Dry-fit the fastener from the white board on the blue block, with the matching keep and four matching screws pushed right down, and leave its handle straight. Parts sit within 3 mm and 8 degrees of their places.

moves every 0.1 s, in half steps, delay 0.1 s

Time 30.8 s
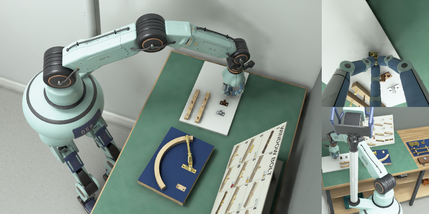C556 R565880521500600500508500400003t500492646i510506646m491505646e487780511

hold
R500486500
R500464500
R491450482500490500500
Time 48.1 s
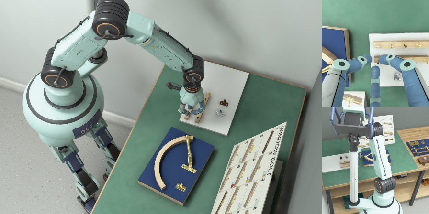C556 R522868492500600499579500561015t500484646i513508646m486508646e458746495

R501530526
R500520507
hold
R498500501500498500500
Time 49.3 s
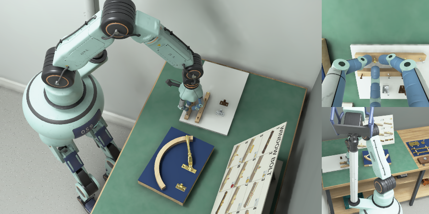C556 R522877500500600500578500562015t500484646i513508646m486508646e463750498

hold
hold
Rt500504500i496498500m504498500
hold
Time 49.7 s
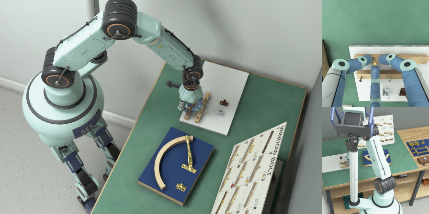C556 R522878500500600500578500562014t500485646i513507646m487507646e464750498

Rt500504500i496498500m504498500
Rt500501499i498499499m502499499
Rt500503499i496498498m504498498
Rt500501500i499499500m501499500
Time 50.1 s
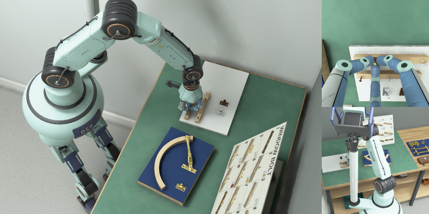C556 R522878500500600500578500562005t500489646i509505646m491505646e464750498

Rt500502500i497498499m503498499
hold
Rt500502499
Rt500502499m502499499
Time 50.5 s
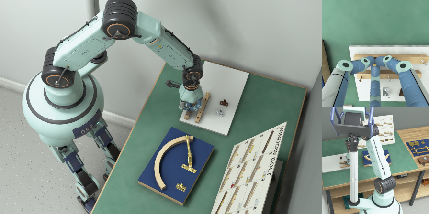C556 R522878500500600500578500562001t500490646i507504645m493504645e464750498

Ri498499499m502499499
hold
hold
R500482500
R499464496
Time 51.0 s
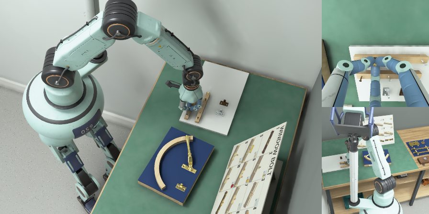C556 R522878500500600500578500562001t500491646i507504645m493504645e464750498

R495456474500502500500
R493454447500504500500
R492462423500506500500
R489472408501506502500
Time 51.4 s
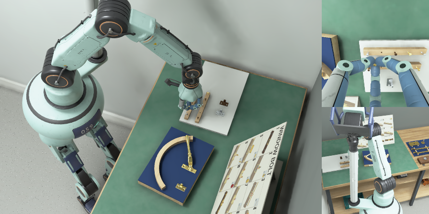C556 R521869495500600500579500561001t500491646i507504645m493504645e458746496

R488478400500506500500
R487482398500506500500
R488486400500506500500
R489488397498508501500
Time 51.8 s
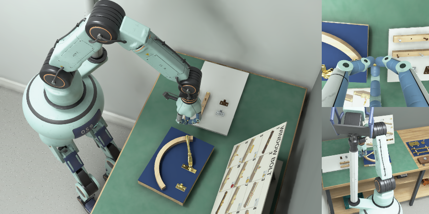C556 R519864473500600501582499557001t500491646i507504645m493504645e454744488

R489492397498508501500
R488496400498506501500
R488500402498506501500
R489502411499506498500
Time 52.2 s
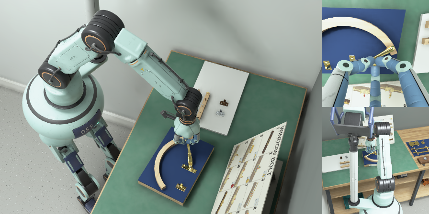C556 R516862450500600501585500553001t500491646i507504645m493504645e453747479

R493518435499504498500
R495536465498504501500
R499544484498502501500
R502536496
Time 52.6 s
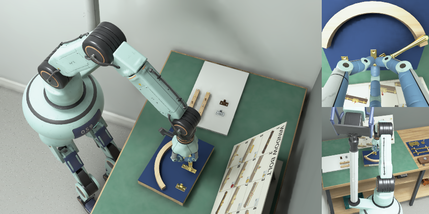C556 R514867436500600501587500549001t500491646i507504645m493504645e455752471

R498522501
hold
hold
hold
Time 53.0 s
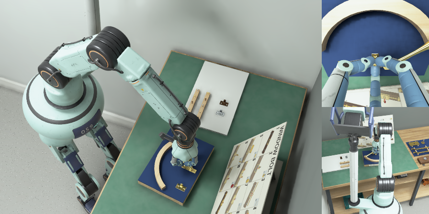C556 R514871435500600500587500550001t500491646i507504645m493504645e456753471

R500504500
R500510500
R500512500
R500510500
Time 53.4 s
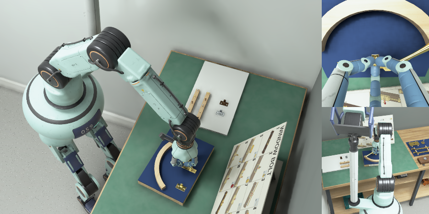C556 R514872435500600500587500550001t500491646i507504645m493504645e456754471

R500510500
R500508500t500501500
R500506500t500501500i499500500m501500500
Rt500499500i501501500m499501500
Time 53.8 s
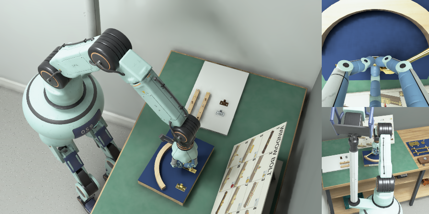C556 R514874435500600500587500550001t500491646i507504645m493504645e457755470

R500500500t500496500i503502500m497502500
Ri503502500m497502500
Ri503502500m497502500
Rt500498500i503502501m497502501
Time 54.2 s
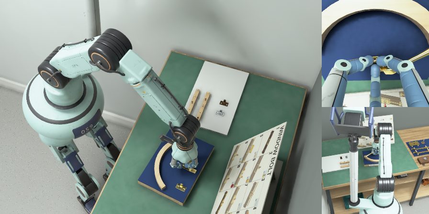C556 R514874435500600500587500550008t500487646i510506645m490506645e457755470

Ri503501501m497501501
Rt500498501
Rm498501501
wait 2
R498498501t500505500i497498501m504498500
R497498502
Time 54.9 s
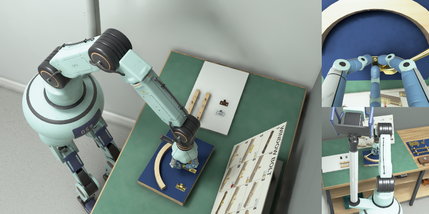C556 R514874435500600500587500550012t500485647i512507647m487507647e457754470

R492500503t500506500i496498500m505497500
R491502504t500506500i495497500m505497500
R494504502t500506500i495497500m505497500
R497506502t500505500i495497500m505497500
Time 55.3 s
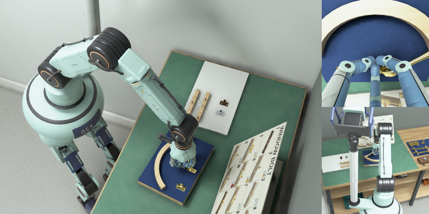C556 R512874436500600500587500550001t500492647i508504648m493504647e457754470

R498506501t500505498i494497497m506496497
R500506500t500506497i493496496m507496496
Ri494497497m506496497
Rt500506497i493496496m507496496
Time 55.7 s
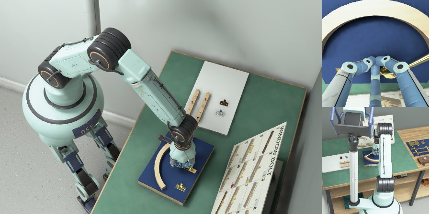C556 R512875436500600500587500550000t500493648i507504648m494504647e457754470

Rm507496497
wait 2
Rm506496496
Rt500505497
R498494501
R498474501m506497497
R502450506t500504498i494497497m505497497
R503432519t500499499i499500498m500500499
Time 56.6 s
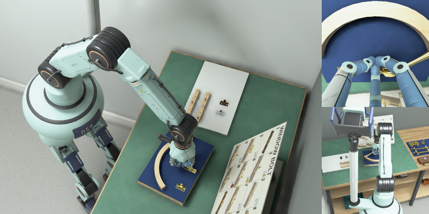C556 R512873436500600500587500550000t500493647i506504648m494504647e456753471

R508440540500498500500t500493499i505503499m495503499
R513470570500496500500t500491499i507504499m493505499
R519494593500494500500m494504500
R521502599500494500500
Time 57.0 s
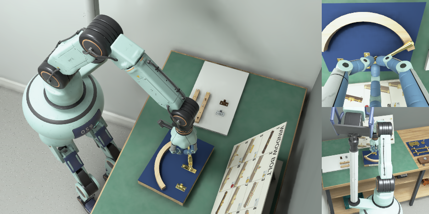C556 R514862448500600500586500551011t500486646i511507646m489507646e452746480

R521504599501494502500t500499500
R519504596501494502500t500501500m500499500
R520506598502494499500m500499500
R520508598502494499500
